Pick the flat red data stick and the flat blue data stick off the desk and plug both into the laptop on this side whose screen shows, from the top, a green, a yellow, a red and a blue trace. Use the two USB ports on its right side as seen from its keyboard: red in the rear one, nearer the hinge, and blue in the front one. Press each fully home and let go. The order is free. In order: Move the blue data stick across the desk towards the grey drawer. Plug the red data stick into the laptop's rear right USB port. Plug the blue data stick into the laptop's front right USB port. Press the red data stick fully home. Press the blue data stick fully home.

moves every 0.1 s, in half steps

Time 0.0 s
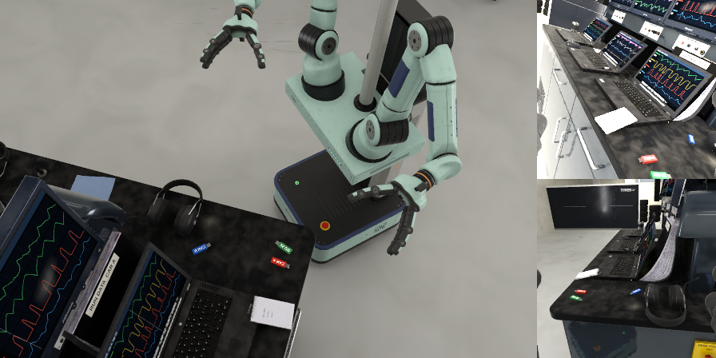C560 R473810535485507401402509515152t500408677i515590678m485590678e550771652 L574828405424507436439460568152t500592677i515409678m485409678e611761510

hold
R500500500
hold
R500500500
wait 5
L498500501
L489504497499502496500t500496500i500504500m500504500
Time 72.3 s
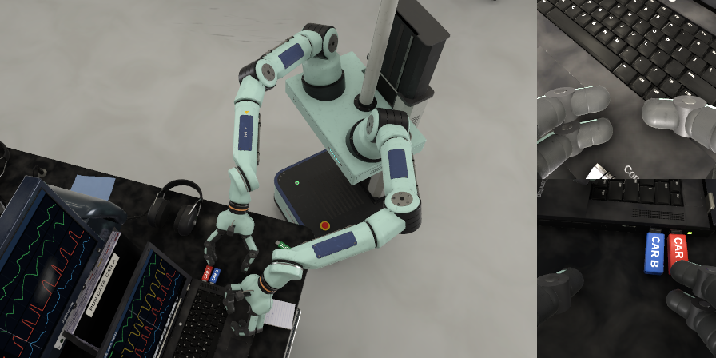C560 R469885398481574436404500528080t500448677i515550678m485551678e492823530 L474883353444577469452500588025t500524658i515477660m485477659e594828413

L500516500
Rm500500501 L500520500
L500522500
L502524501m500500502
L502524501502500499500m500500503
Lm500500504
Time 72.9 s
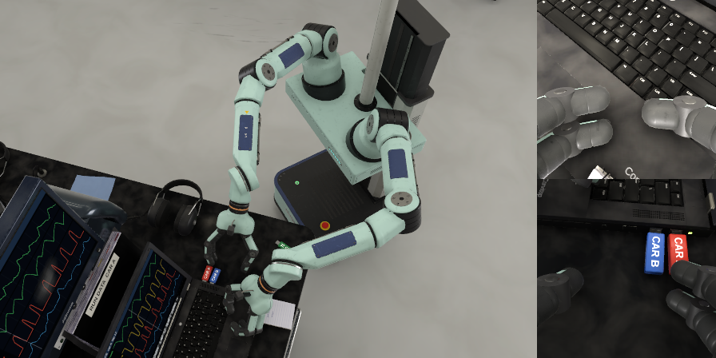C560 R469885398481574435404500528080t500448677i515550678m485551678e492823530 L474884353444576468452501588025t500524658i515477660m485477658e593828413

hold
hold
R495502495 L502526501m500499505
R491502490 L502528501
R492500488m500501500
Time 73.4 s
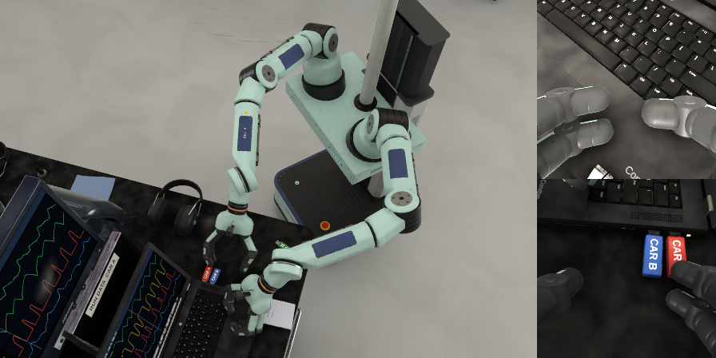C560 R468885397481574435404500528080t500448677i515550678m485550679e492825530 L474884353444576468452502588025t500524658i515477660m485477659e593828413

R496500487 L502530499m500498505
R496502487m500501499
R494502487m500500499 Lm500498506
R495500489 Lm500497506
R497500488 L501530502
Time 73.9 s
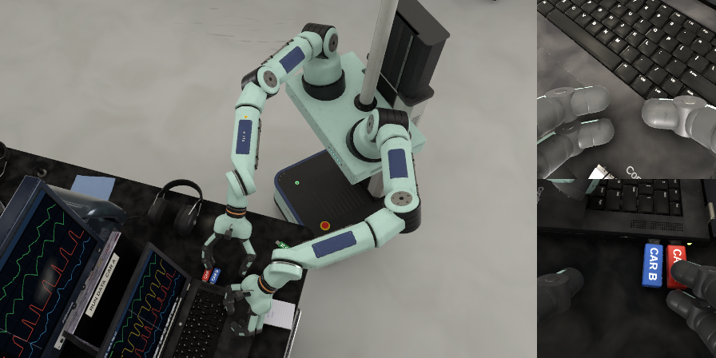C560 R467885394481574435404500527080t500448677i515550678m485551678e494829527 L474884353444576468452502588024t500524658i515477660m485478659e593828413

R497498490
R497498488m500500501
R494498487500500500500m500501501 Lm500497506
R494500487 Lm500497506
R494500485 Lm500497506
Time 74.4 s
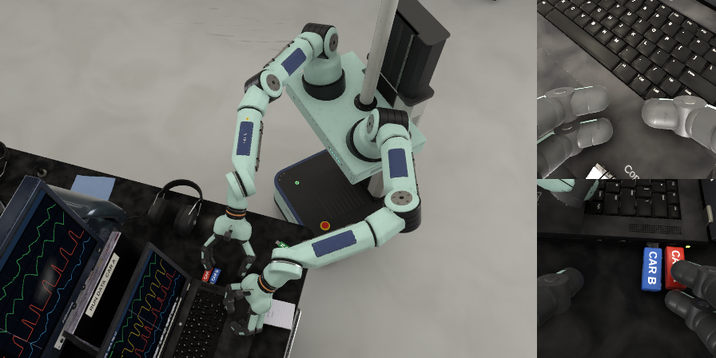C560 R467884394481575437404500529079t500448677i515550678m485549677e496831525 L474884354444576468452502588025t500524658i515477660m485477660e593828413

R496502485m500503501
R495502483
Rm500502501
R497500488
Lm500496505
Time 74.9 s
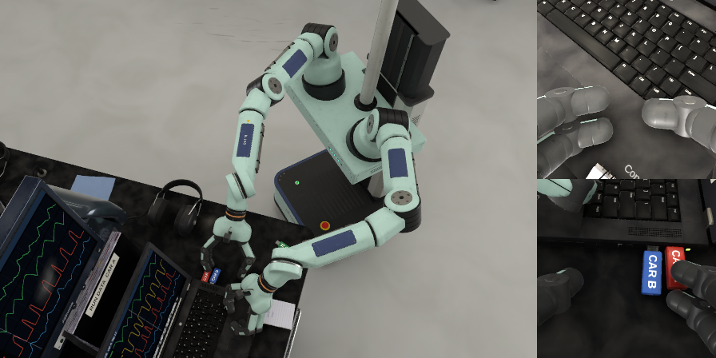C560 R467884393480575437405500530080t500448677i515550678m485551678e498833523 L474883354444576468452502588025t500524658i515477660m485477660e593828413

Rm500502502
hold
hold
R498500499
R503502510
R508504521m500501500
